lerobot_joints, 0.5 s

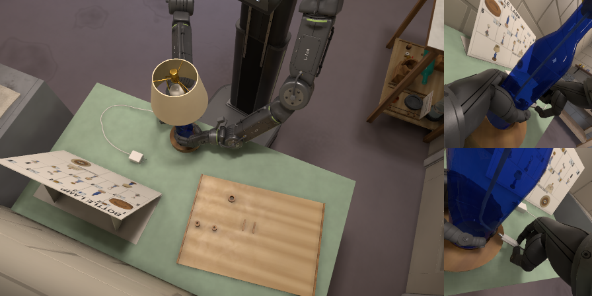R joints -1 12 -37 93 -23 -64 64, 416 -93 47, 1 3 -100, 96 -29 0, 0, tips 14 30 90, 16 45 92, 5 38 52, -9 36 47, -18 35 42. L joints 27 18 -84 48 25 40 97, 424 -28 67, -13 -97 -19, -99 13 0, 41, tips 12 -11 103, 17 -64 104, 4 -65 105, -11 -69 102, -23 -79 90. Torso joints 883. Base. Camera 789 371 1126, -33 -20 -92, -56 83 2
{"right_j1.pos": -1.4, "right_j2.pos": 11.6, "right_j3.pos": -37.4, "right_j4.pos": 93.2, "right_j5.pos": -23.4, "right_j6.pos": -63.8, "right_j7.pos": 63.7, "right_grip.pos": 0, "right_thumb_x.pos": 13.9, "right_thumb_y.pos": 29.7, "right_thumb_z.pos": 90.5, "right_index_x.pos": 15.6, "right_index_y.pos": 45.4, "right_index_z.pos": 91.9, "right_middle_x.pos": 5.3, "right_middle_y.pos": 37.8, "right_middle_z.pos": 52.3, "right_ring_x.pos": -8.9, "right_ring_y.pos": 36.1, "right_ring_z.pos": 46.6, "right_little_x.pos": -18.5, "right_little_y.pos": 35.1, "right_little_z.pos": 42.4, "left_j1.pos": 27.0, "left_j2.pos": 18.1, "left_j3.pos": -83.8, "left_j4.pos": 48.2, "left_j5.pos": 25.0, "left_j6.pos": 40.1, "left_j7.pos": 96.6, "left_grip.pos": 51, "left_thumb_x.pos": 12.2, "left_thumb_y.pos": -10.9, "left_thumb_z.pos": 103.5, "left_index_x.pos": 17.4, "left_index_y.pos": -64.5, "left_index_z.pos": 104.3, "left_middle_x.pos": 3.9, "left_middle_y.pos": -65.4, "left_middle_z.pos": 105.2, "left_ring_x.pos": -10.8, "left_ring_y.pos": -69.2, "left_ring_z.pos": 102.1, "left_little_x.pos": -23.4, "left_little_y.pos": -78.6, "left_little_z.pos": 90.4, "t1.pos": 882.9, "forward.pos": 0.0, "left.pos": 0.0, "turn_left.pos": 0.0}

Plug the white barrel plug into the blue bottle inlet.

{"right_j1.pos": -0.7, "right_j2.pos": 10.2, "right_j3.pos": -38.2, "right_j4.pos": 92.2, "right_j5.pos": -24.1, "right_j6.pos": -64.4, "right_j7.pos": 64.0, "right_grip.pos": 1, "right_thumb_x.pos": 15.6, "right_thumb_y.pos": 36.6, "right_thumb_z.pos": 87.7, "right_index_x.pos": 16.7, "right_index_y.pos": 39.1, "right_index_z.pos": 88.4, "right_middle_x.pos": 5.3, "right_middle_y.pos": 37.8, "right_middle_z.pos": 52.3, "right_ring_x.pos": -9.1, "right_ring_y.pos": 36.4, "right_ring_z.pos": 46.3, "right_little_x.pos": -18.1, "right_little_y.pos": 35.1, "right_little_z.pos": 42.4, "left_j1.pos": 27.1, "left_j2.pos": 17.6, "left_j3.pos": -83.8, "left_j4.pos": 47.9, "left_j5.pos": 25.0, "left_j6.pos": 39.9, "left_j7.pos": 96.6, "left_grip.pos": 33, "left_thumb_x.pos": 15.3, "left_thumb_y.pos": -46.9, "left_thumb_z.pos": 93.5, "left_index_x.pos": 17.4, "left_index_y.pos": -45.5, "left_index_z.pos": 101.3, "left_middle_x.pos": 3.9, "left_middle_y.pos": -52.4, "left_middle_z.pos": 101.2, "left_ring_x.pos": -9.7, "left_ring_y.pos": -62.1, "left_ring_z.pos": 101.3, "left_little_x.pos": -22.4, "left_little_y.pos": -79.6, "left_little_z.pos": 90.4, "t1.pos": 882.9, "forward.pos": 0.0, "left.pos": 0.0, "turn_left.pos": 0.0}
